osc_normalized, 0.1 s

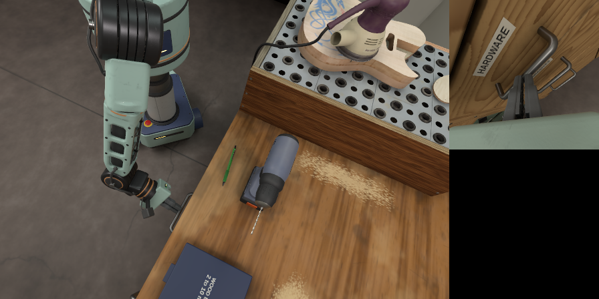R 667 -48 41, 56 56 -61, 27 -82 -51, 3. Camera 820 -45 814, -37 24 -90, 34 93 11

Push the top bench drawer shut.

[-0.046, -0.047, 0.056, 0.000, 0.000, 0.000, 0.82]
